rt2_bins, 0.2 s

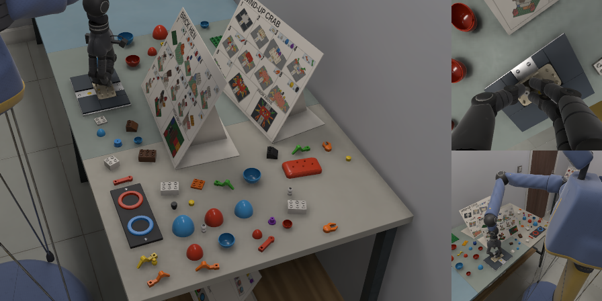R 559 77 842, 0 0 -100, -89 -45 0, 5, tips 0 -14 176, 15 14 178, -15 13 178. Base. Camera -406 -1341 1999, 55 51 -66, 68 -73 1

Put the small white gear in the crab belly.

0 128 128 128 128 128 128 250 128 128 128 128 128 128 128 128 128 128 128 128
